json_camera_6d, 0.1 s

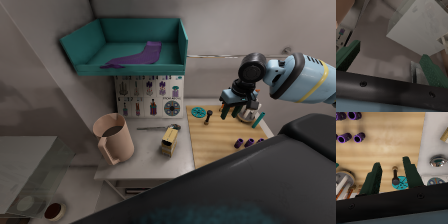R 251 13 540, 0 70 72, -98 15 -15, 39. L -449 73 225, -16 36 92, -93 26 -26, 110. Base. Camera 642, 0 -70 -71
{"right": {"position": [0.251, 0.013, 0.540], "rotation": [0.207, 0.701, -0.682, -0.978, 0.145, -0.147], "gripper": 0.039}, "left": {"position": [-0.449, 0.073, 0.225], "rotation": [0.335, 0.896, -0.293, -0.929, 0.263, -0.260], "gripper": 0.110}, "base": [0.000, 0.000, 0.000]}

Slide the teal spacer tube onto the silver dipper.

{"right": {"position": [0.251, 0.013, 0.540], "rotation": [0.207, 0.701, -0.682, -0.978, 0.145, -0.147], "gripper": 0.039}, "left": {"position": [-0.449, 0.073, 0.225], "rotation": [0.335, 0.896, -0.292, -0.929, 0.263, -0.260], "gripper": 0.110}, "base": [-0.004, -0.034, -0.034]}
